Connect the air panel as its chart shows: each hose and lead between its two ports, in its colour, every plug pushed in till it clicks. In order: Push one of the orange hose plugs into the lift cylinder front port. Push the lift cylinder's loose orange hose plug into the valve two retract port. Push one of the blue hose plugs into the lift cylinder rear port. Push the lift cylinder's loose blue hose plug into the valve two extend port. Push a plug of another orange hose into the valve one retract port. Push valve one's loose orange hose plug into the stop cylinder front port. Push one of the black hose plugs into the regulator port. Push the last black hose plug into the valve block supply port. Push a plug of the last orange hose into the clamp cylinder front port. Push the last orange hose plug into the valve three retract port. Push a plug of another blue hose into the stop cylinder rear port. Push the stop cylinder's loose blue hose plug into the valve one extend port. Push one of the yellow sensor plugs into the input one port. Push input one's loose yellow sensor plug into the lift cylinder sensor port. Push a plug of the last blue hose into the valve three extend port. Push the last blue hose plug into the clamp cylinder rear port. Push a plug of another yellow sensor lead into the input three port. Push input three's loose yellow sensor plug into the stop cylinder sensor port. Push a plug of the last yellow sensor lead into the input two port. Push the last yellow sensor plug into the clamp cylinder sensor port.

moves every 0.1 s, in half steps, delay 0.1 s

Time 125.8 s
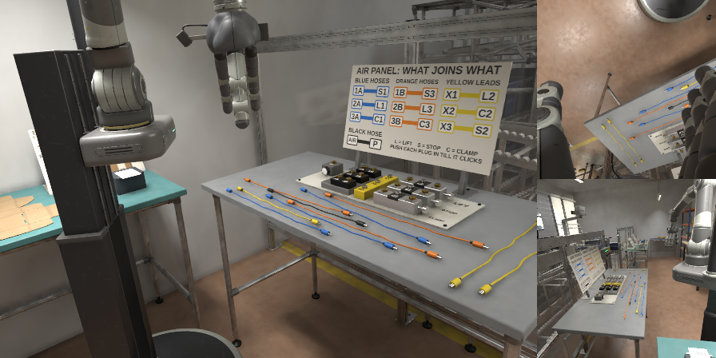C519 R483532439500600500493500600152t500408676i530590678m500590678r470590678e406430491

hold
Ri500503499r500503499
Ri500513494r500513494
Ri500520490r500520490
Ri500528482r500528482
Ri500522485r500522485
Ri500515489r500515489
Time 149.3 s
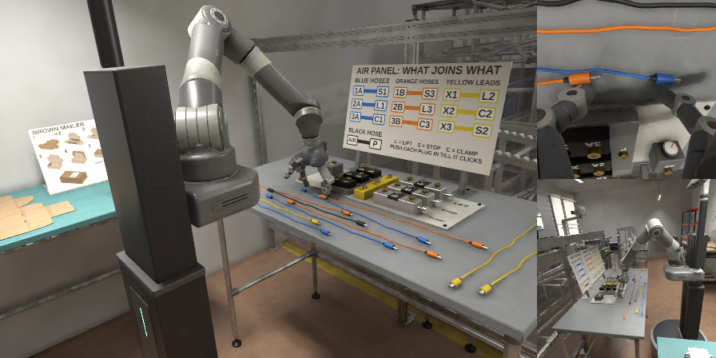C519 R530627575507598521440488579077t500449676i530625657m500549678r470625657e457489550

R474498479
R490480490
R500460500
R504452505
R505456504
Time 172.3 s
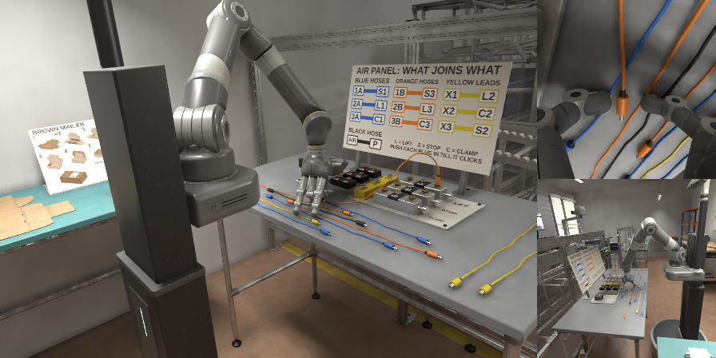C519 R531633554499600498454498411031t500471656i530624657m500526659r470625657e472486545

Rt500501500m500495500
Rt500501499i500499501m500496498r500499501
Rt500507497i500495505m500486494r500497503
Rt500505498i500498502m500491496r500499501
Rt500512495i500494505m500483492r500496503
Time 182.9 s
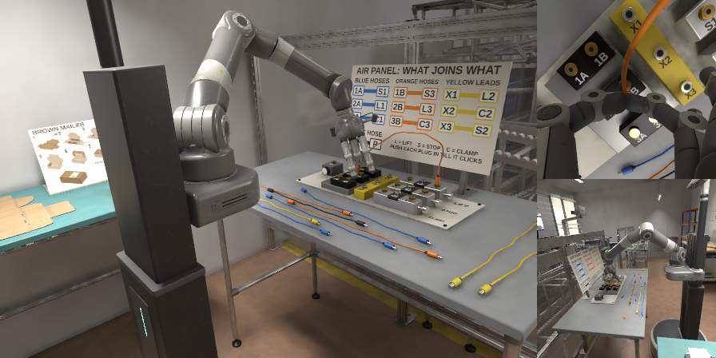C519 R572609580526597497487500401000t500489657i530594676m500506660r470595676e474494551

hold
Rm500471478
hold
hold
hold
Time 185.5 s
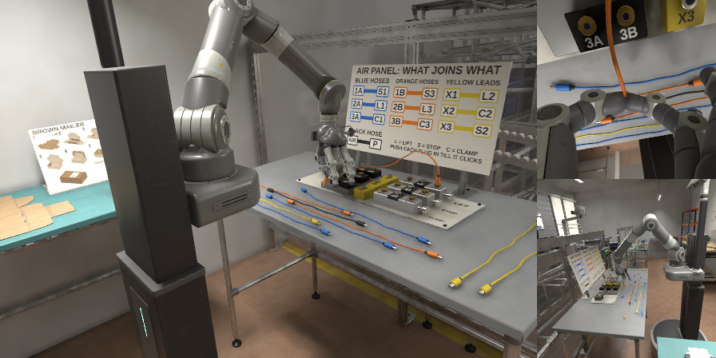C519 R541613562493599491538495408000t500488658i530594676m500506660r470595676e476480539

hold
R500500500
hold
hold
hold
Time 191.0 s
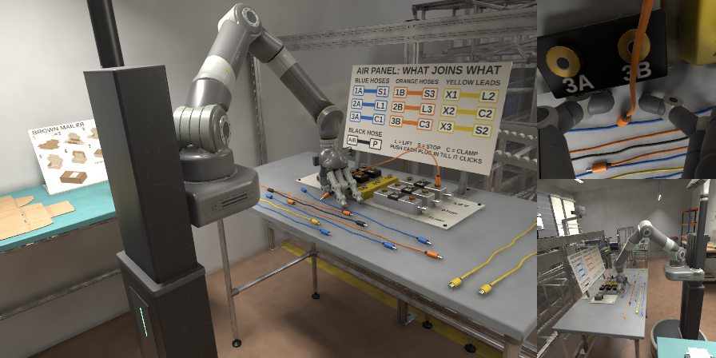C519 R545632563503600494540493408027t500474658i530618663m500524660r470617664e480490547

Rr500505496
hold
R500496500
R497490500i500506495r500505496
R493480498r500505496
R491466494501500502500
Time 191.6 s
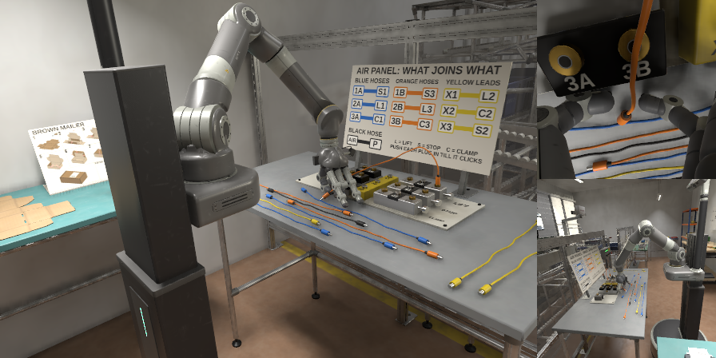C519 R544631563503600494539493408027t500474658i530616665m500524660r470621660e479489546

R487458492504500502500i500505496
R483454490504500502500i500505496
R484460492504500502500i500505496r500502498
R489472496504500502500i500504496
R496484498
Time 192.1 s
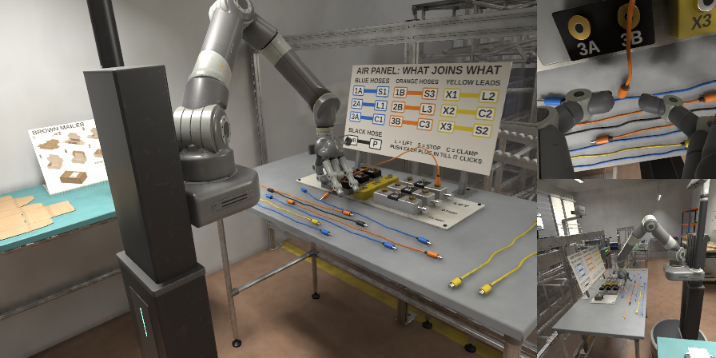C519 R540620561502600497539497408027t500474658i530622660m500524660r470623659e475480539

R499494498501500502500r500503497
hold
hold
R500504500503504488500t500498500m500502500
R497508500508510474500
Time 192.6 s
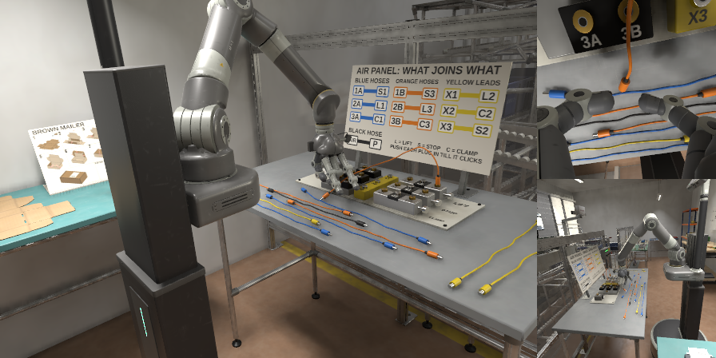C519 R540618561501600499540498408027t500474658i530624657m500524660r470623659e475478538

R493510500513514463500e435490503
R496514501514516452500e418502517
R497516500512516449500e426510518
R498516497510514453500
R499524496507512462500
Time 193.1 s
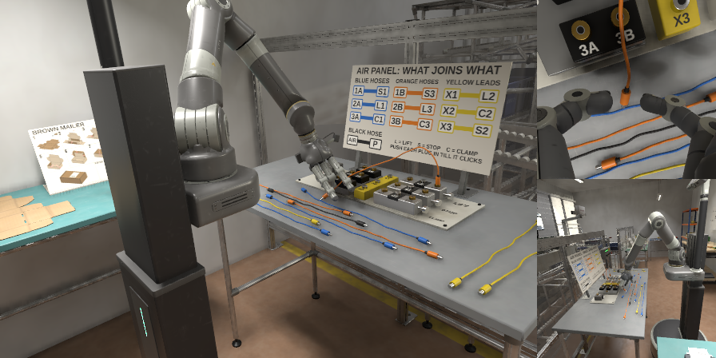C519 R540622561536593506527496404030t500472658i530624657m500526660r470623659e459478540

R500536497504508475500e517520522
R498538501502504486500e532520519
R498530501e528514511
R498516501t500506500m500495500r500502498e518508504
Re508502501
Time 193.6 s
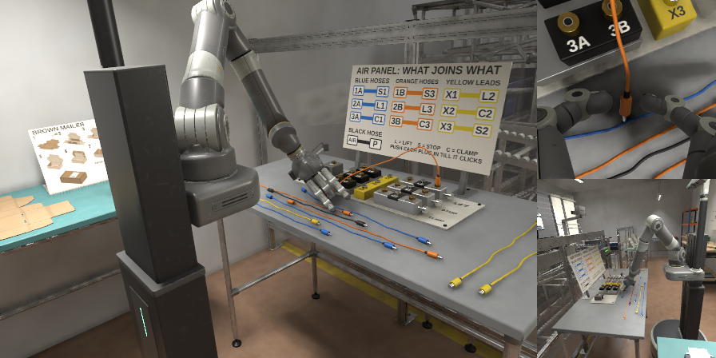C519 R540630561554584506520495402030t500472658i530624657m500526660r470623659e463482544

Rm500495500
R500500500t500504500m500495500
R500500500500500500500m500495500
R500500500t500502500m500495500
Rt500503500m500495500
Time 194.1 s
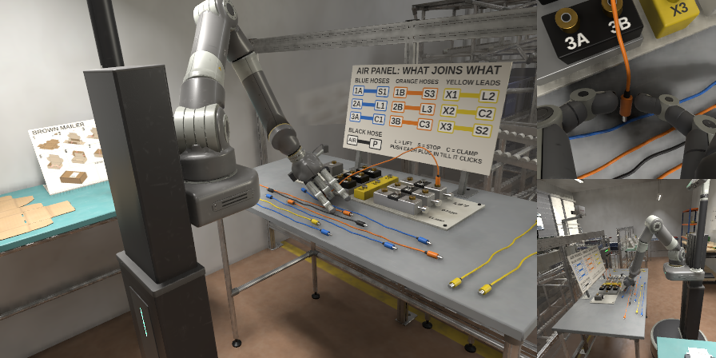C519 R540630561554584506520495402017t500478658i530624657m500519660r470622659e463482544

Rt500504500m500495500
Rt500504499m500495500
R500500500t500500499m500499500
Rt500507496i500497503m500489494r500500499
Rt500514492i500493506m500478486r500497502
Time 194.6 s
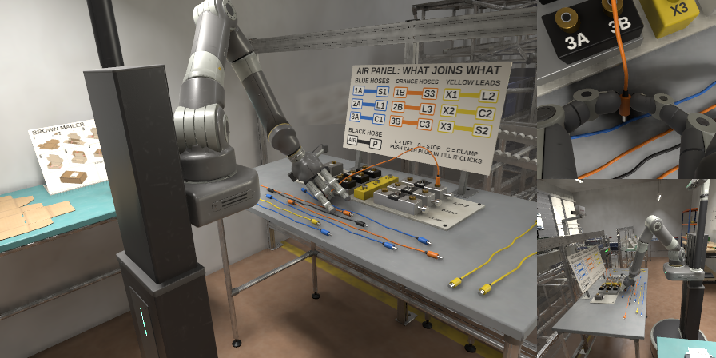C519 R540630561554584506520495402009t500481658i530624657m500514661r470622659e463482544

R500500500t500519488i500493506m500471479r500493505
Rt500519488i500492506m500472480r500492507
Ri500492506r500492506
Ri500492506r500492506
Ri500492505r500491507
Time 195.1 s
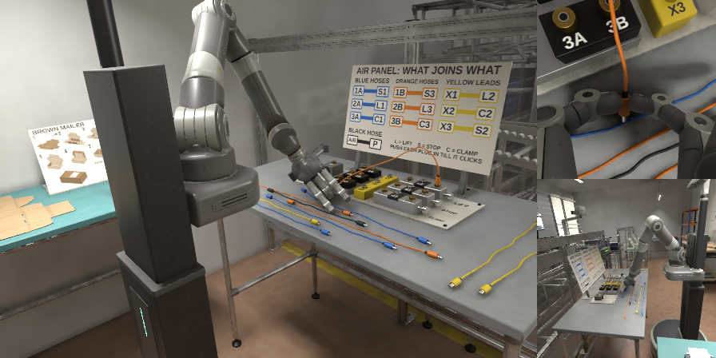C519 R540630561554584506520494402005t500483657i530615665m500511659r470618663e462483545

Ri500492505m500472481r500492506
Ri500492505r500491507
Rt500519489i500492505r500491507
R500494503502500499500i500492504
R500478503500502500500
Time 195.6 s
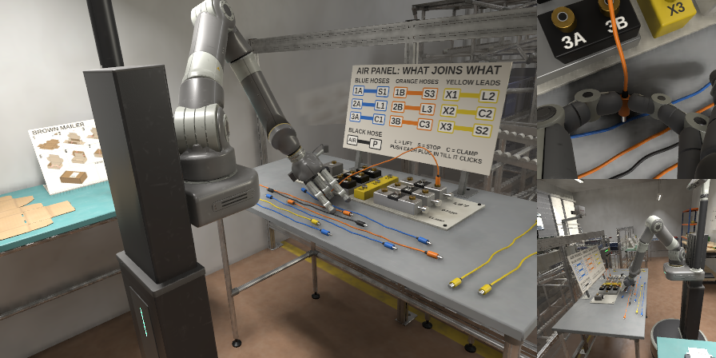C519 R540630560554584505519494402005t500483657i530603673m500511659r470617664e461483545

R499476498500508503500
R499478498501512502500i500496501m500471480
R500482503503514500500
R501482504500514500500
R502484503500516500500
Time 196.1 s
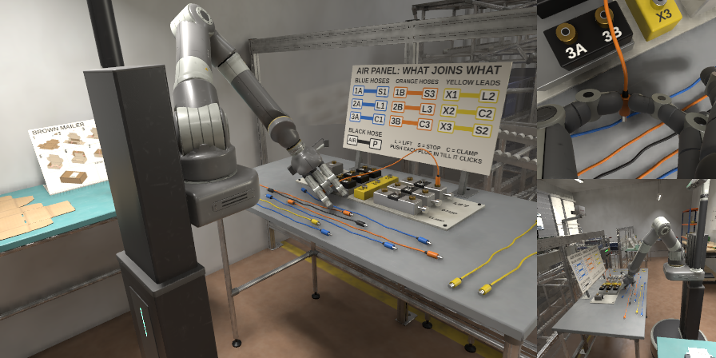C519 R540625560553585501512494401005t500483658i530595676m500511659r470607671e443489549

R501484504500516500500
R502486503501524502500
R501488504501534502500
R499490506500540503500
R501488504500546503500
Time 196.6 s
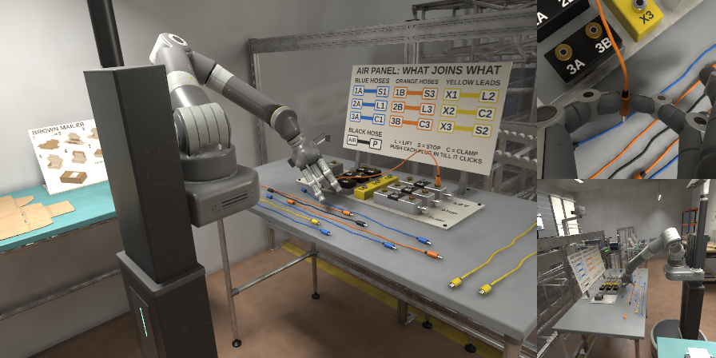C519 R540621561551586490490495401005t500483658i530594676m500511659r470607671e424506555

R502486503502554503500
R504486505502558503500
R504486505504560505500
R504484505504562505500
R504484505505564504500
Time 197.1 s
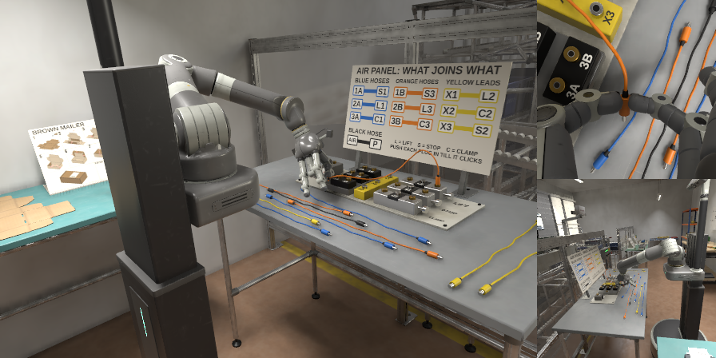C519 R540617562538587469442496418005t500483658i530594676m500511659r470607671e425519561

R504486505505564504500
R504486505505562504500
R504484502507562502500
R502486503507564502500
R502490506506564501500
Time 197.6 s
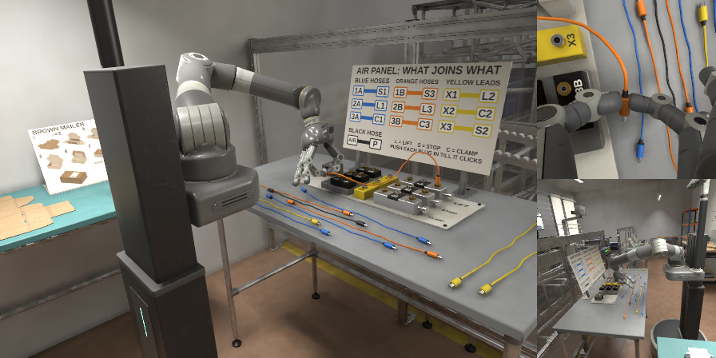C519 R540612563513590458406498465005t500483658i530594676m500511659r470607671e441518564

R502494509506562501500
R500500510507562500500
R498504511507564500500
R498504514506564498500
R498506514506562498500
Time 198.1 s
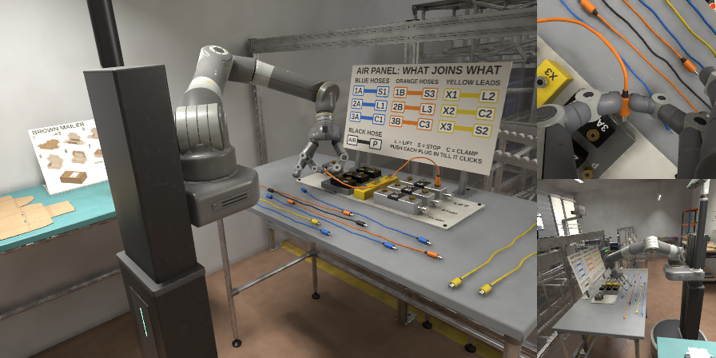C519 R539611565489592462403499525005t500483658i530594676m500511659r470607671e457515564

R497506512506560498500
R496506511505560496500e528492494
R498514511503552498500e523500498
R500530510502538499500
R507542510502522499500
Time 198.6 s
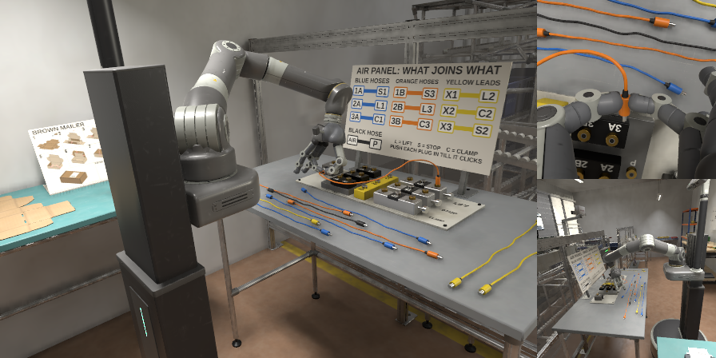C519 R538613569475594476431500573005t500483658i530594676m500511659r470607671e466512563

R510548510
R509538508502502499500
R509522506
R508508504
R505498504505500496500
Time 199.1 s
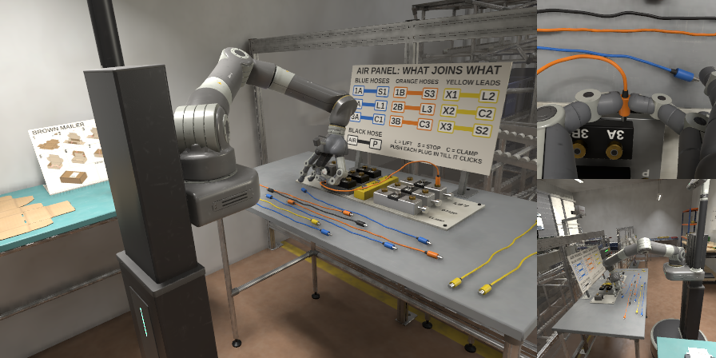C519 R540623572473594479439500579005t500483658i530594676m500511659r470607671e471518564

R508490507508500491500
R509484508509500488500
R513480510511500484500
R516478511514500482500
R518476514514500482500t500519487m500470477r500501499
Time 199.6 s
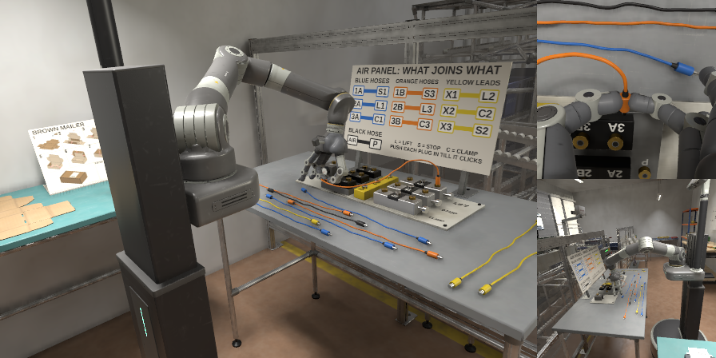C519 R541622572480597485439500579005t500483658i530594676m500512661r470607671e466516564

R518480514514500482500
R517484512514500482500
R514486512512500483500
R512488509509500486500
R508492507506500491500e481504502
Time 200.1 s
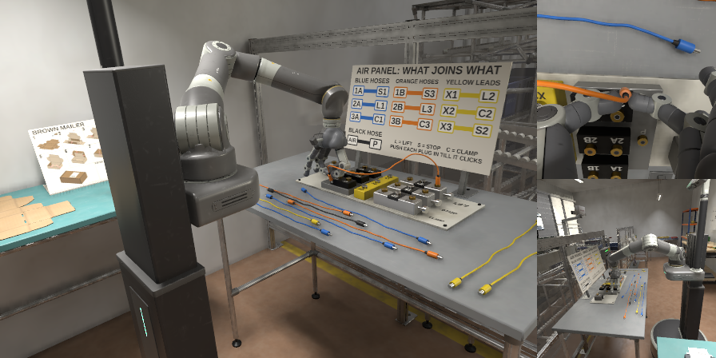C519 R545617576496600497439500580006t500483659i530594676m500512661r470603673e458512563

R505486504504498495500
R503474500502494499500
R506458501500484500500
R508446501497468502500
R508446501495452504500
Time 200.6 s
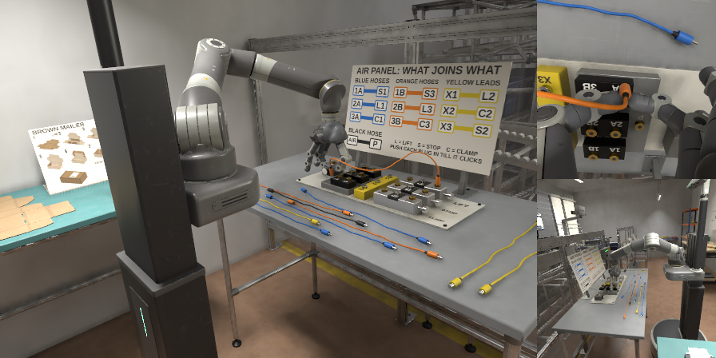C519 R547611577500600500435500576005t500483659i530594676m500512661r470603673e455509562

R511450502495442504500
R514452502494440505500
R515452504492440503500e511490494
R515454504494438502500e506492495
R512454503494438502500
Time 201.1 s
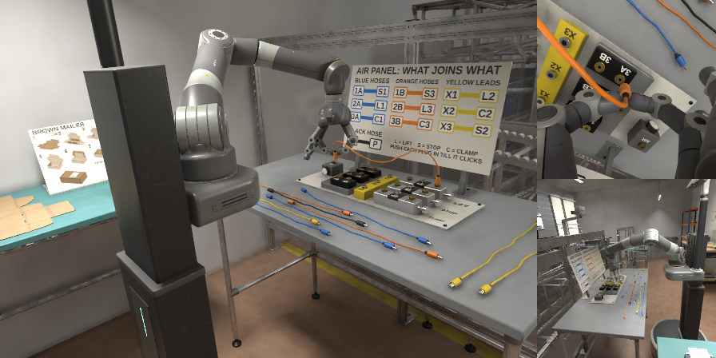C519 R550597577498600494405500532005t500483659i530594676m500512661r470603673e458504559

R517460502493440500500
R525470504492440499500
R533482508493440498500
R540492507493438498500
R545500507495438496500
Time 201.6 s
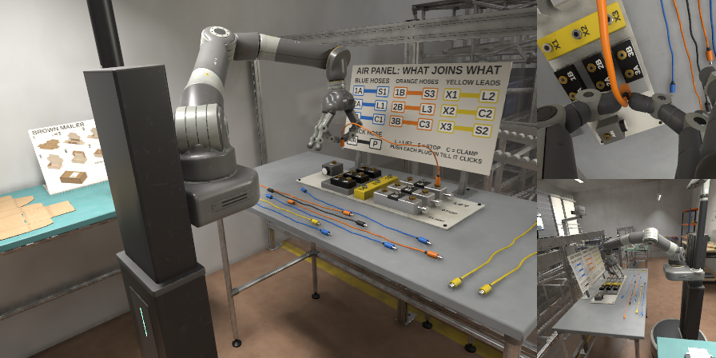C519 R556587579504599487404500473005t500483659i530594676m500512661r470603673e461502558

R545504507495440496500
R538512507496438495500e504520509
R528524504496438495500
R518534501497438492500
R514542499497440492500
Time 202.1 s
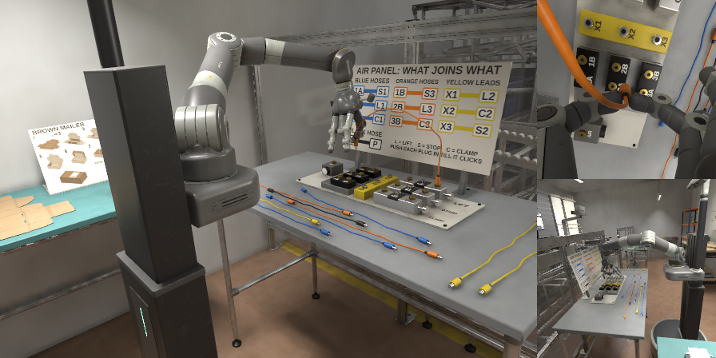C519 R568590580514598488436499423005t500483659i530594676m500512661r470603673e465507560

R513548500497442492500
R513552500500446493500
R510552500501460494500
R507550500500478497500
R503544500500490497500t500519487m500470475
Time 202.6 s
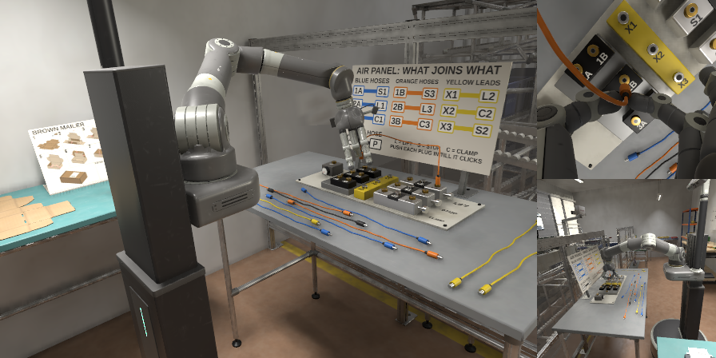C519 R572603580524597495483500402005t500483659i530594676m500512661r470603673e462511562

R500532500
R499514498
hold
hold
hold
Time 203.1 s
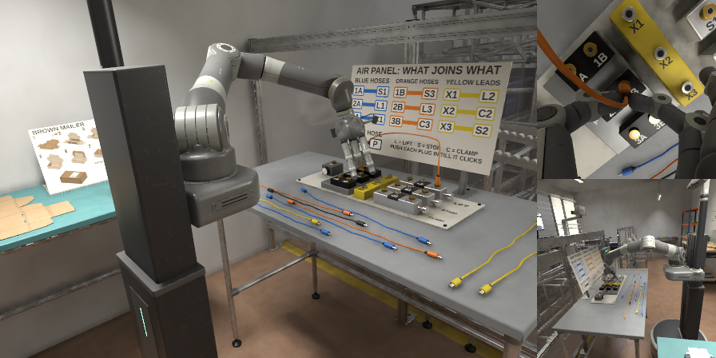C519 R572610580525597497487500401005t500483659i530594676m500512661r470603673e462514563

hold
hold
hold
hold
hold
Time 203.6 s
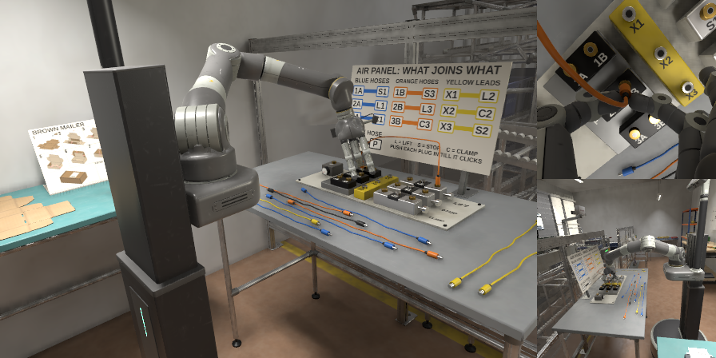C519 R572610580525597497487500401005t500483659i530594676m500512661r470603673e462514563

hold
hold
hold
R500502503496500511500
R500504503492502519500
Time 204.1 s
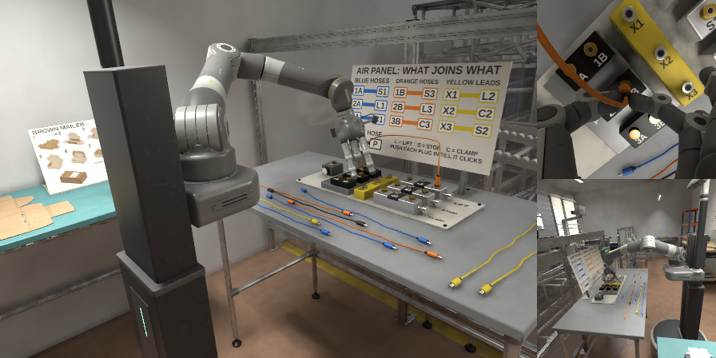C519 R572610581524597496487499401005t500483659i530594676m500512661r470603673e462514563

R504508499494502515500
R502510499
R497510500
R499510498
hold
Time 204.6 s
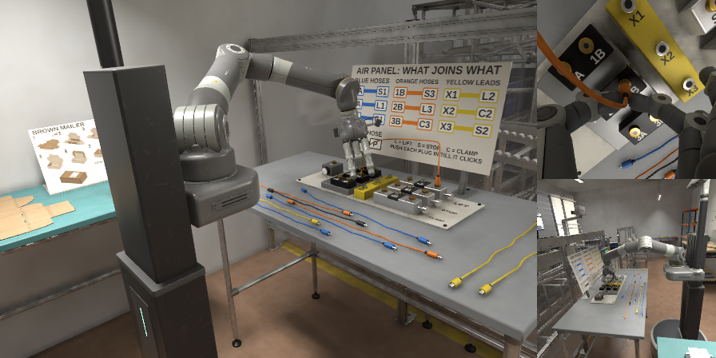C519 R572612581516598493486495401006t500483659i530594676m500512661r470603673e469515563

hold
R500504500
hold
hold
hold
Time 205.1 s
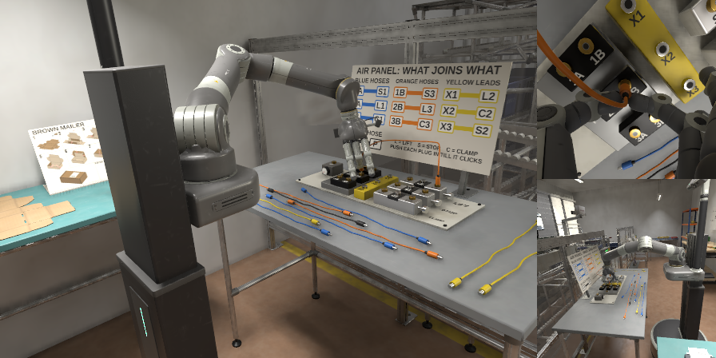C519 R572613581516598493486495401006t500483659i530594676m500512661r470603673e469515563

hold
R500512500
R500518500
R500522500
R499522498t500518488
R499524498
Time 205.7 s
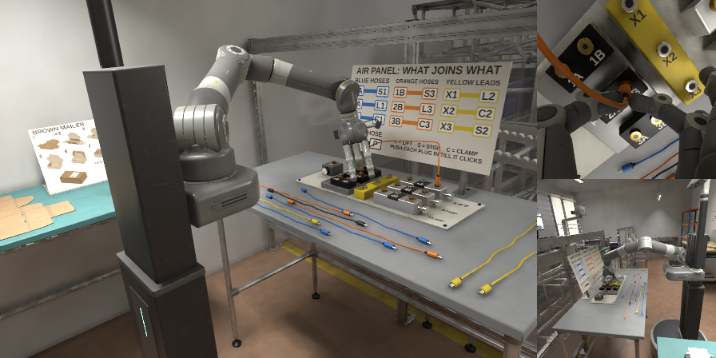C519 R572614581517598493486495401006t500483658i530594676m500513660r470603673e470516563

R500526500t500519487m500470479
hold
R500514500
R500506500
R500498500
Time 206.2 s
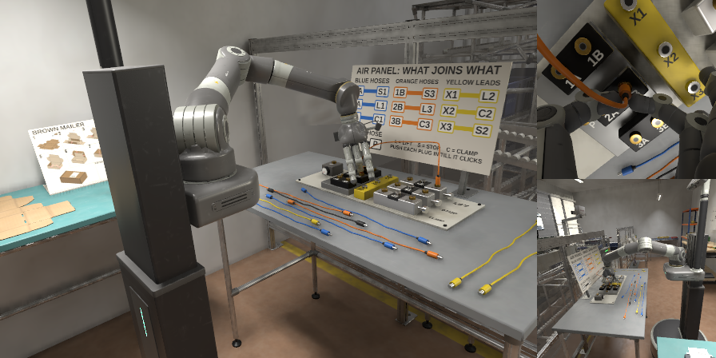C519 R572616581517598493486495401006t500483658i530594676m500512660r470603673e470517564

R500498500
R500498500
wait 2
Rt500511494m500484491r500502499
Rt500500499m500499500r500501500
R500496500t500498500m500501500
Rt500497500m500503500
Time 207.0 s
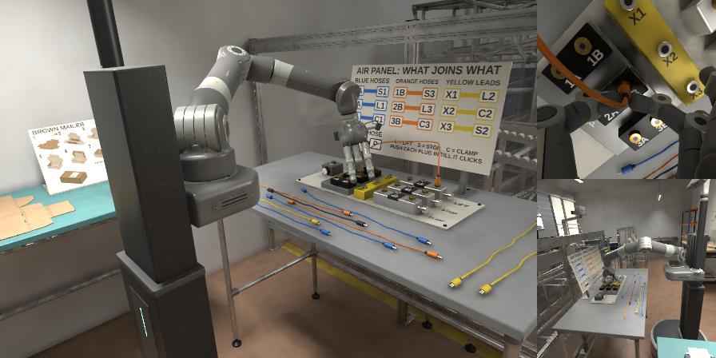C519 R572615581516598493486495401006t500483659i530594676m500512661r470604673e470516564

Rt500496500m500504500r500499501
R500500500t500494500i500509496m500508500r500506496
Rt500496500i500519490m500506500r500513491
Rt500498499i500518490r500511492
Rt500500499i500516490m500501499r500511492
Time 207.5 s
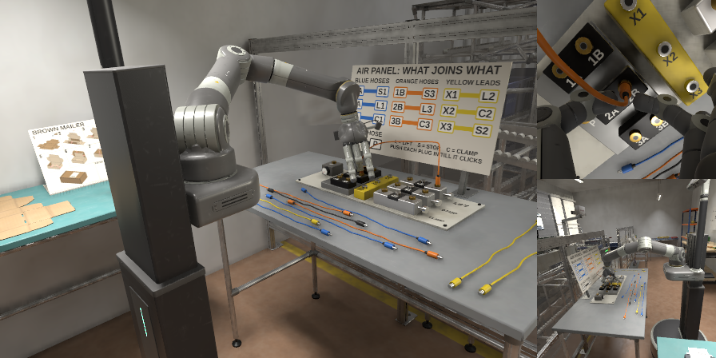C519 R572615581516598493486495401018t500477659i530602672m500519661r470608670e470516563

Ri500513491r500511491
Ri500511492
Ri500507494r500505495
Rr500504497
Ri500502498r500504496
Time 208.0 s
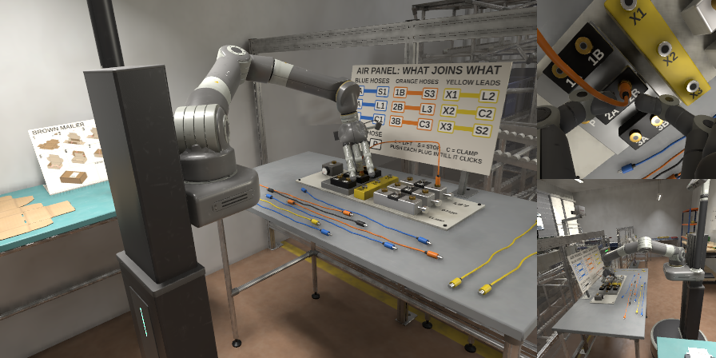C519 R572615581516598493486495401019t500477658i530623659m500520660r470621660e470516563

Ri500504497r500504496
Rr500502498
Ri500502498
R496494501t500497500m500504500
R487484502e484498502
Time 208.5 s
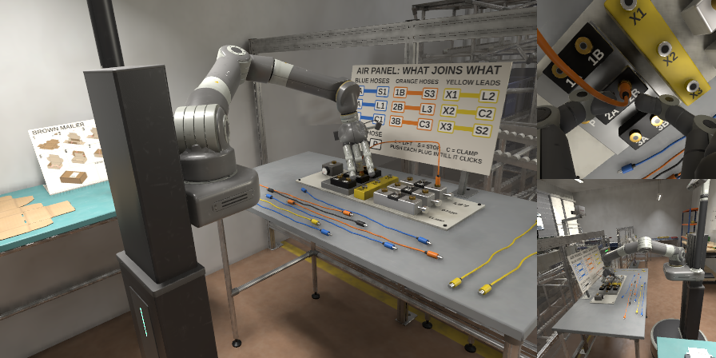C519 R572615581516598493486495401019t500477658i530625657m500520660r470625656e470516563

R475466504e472484499
R462446503
R461426501m500501500
R469412498498502501500
R484404495500506503500
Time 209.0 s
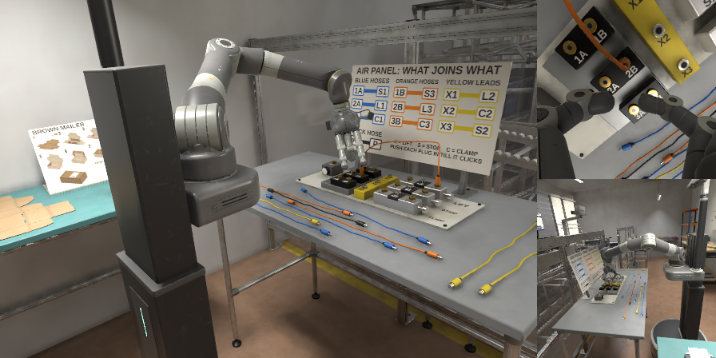C519 R564603582516598493486495401026t500474657i530625657m500524660r470625656e461509562

R497398490500510503500
R506406478500514503500
R511424462501516504500
R517448442501518504500
R523474420501518504500e519482486
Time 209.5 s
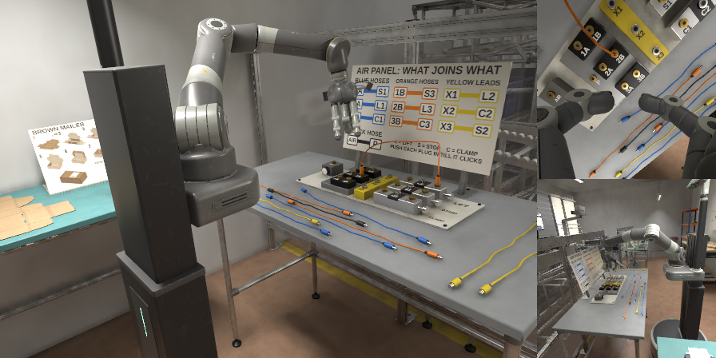C519 R563578577514599492476496403027t500474657i530625657m500524660r470625656e460495555

R527490405501518504500
R528496400501518504500
R528498397502516503500
R528500397501516502500
R526500398500518503500
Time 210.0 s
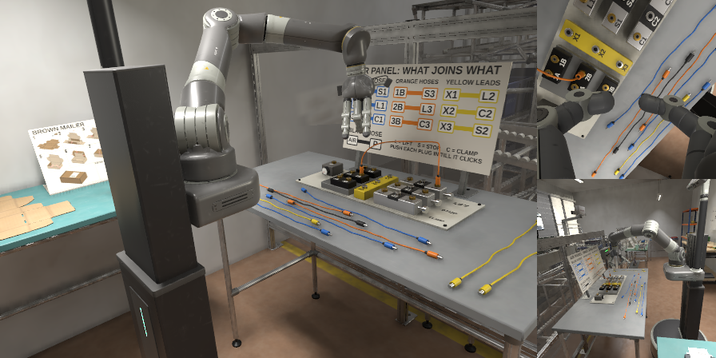C519 R570575551509599492460496408027t500474657i530625657m500524660r470625656e466490550

R528500400501518504500
R529500398502518503500e545496487
R528500397501518502500
R526500398501518502500
R526498398501518502500
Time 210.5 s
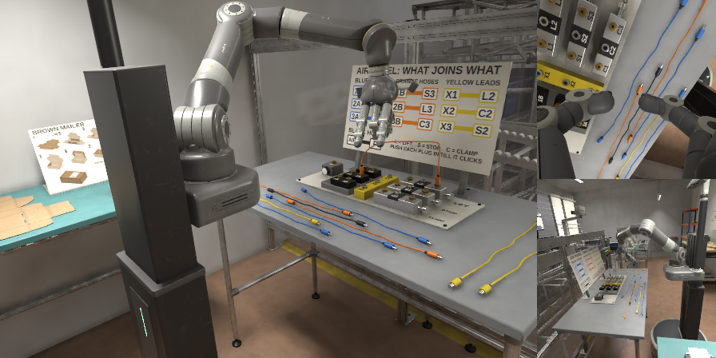C519 R577575523505600493445497416027t500474657i530625657m500524660r470625656e478488545

R526504401501516502500
R523516408501516502500
R520536420501518502500
R518558434503518500500
R515576446503518500500e558538497
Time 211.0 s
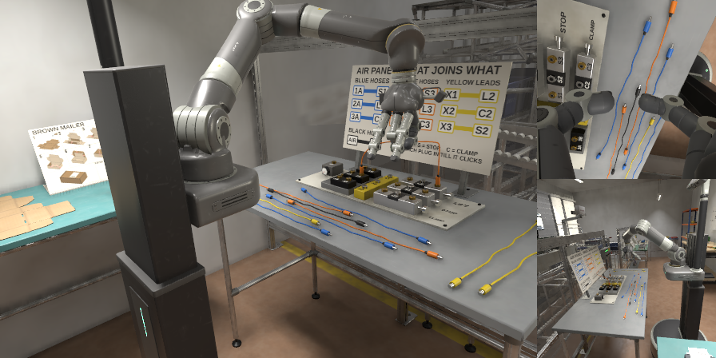C519 R584579497501600495432497426027t500474657i530625657m500524660r470625656e494488538

R513588453501518502500e557546500
R512594456503518500500e556548495
R511596457503518500500
R509590458503516500500
R510584463502512499500
